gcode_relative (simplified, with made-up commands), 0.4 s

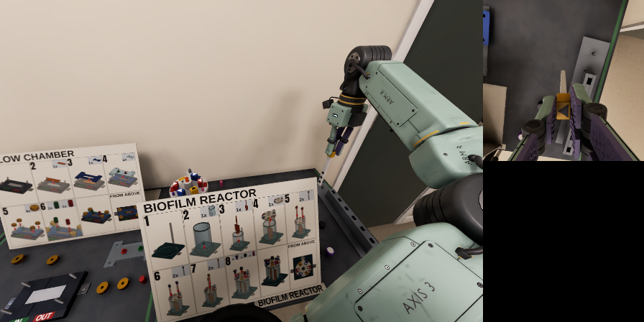R 701 -303 253, 1 -1 -100, 36 -93 1, 13. Base. Camera 243 -1 543, 80 0 -60, 0 -100 0

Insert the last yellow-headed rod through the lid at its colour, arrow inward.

G91 G1 X4.3 Y109.6 Z26.6 A0.0 B0.0 C22.2 S0.4
